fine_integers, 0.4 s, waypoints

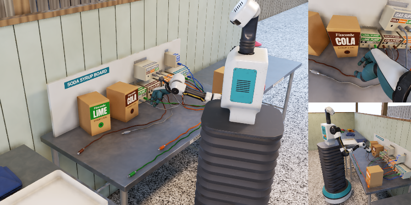R 488 -355 125, 32 35 -88, 70 -72 -3, 11, tips 15 29 125, 15 65 125, 7 44 74, -9 40 67, -21 39 60. Base. Camera -3 1443 1053, 23 -87 -44, -96 -27 1
48783,-35481,12532,-26532,-10692,-6548,1074,1523,2865,12460,1518,6526,12505,671,4353,7373,-949,4025,6651,-2126,3899,5966,0,0,0

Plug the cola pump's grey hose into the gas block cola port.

49064,-34740,12674,-26574,-10716,-6499,1092,1500,2903,12470,1475,6584,12487,659,4288,7317,-949,4025,6659,-2085,3910,5946,3363,7729,236
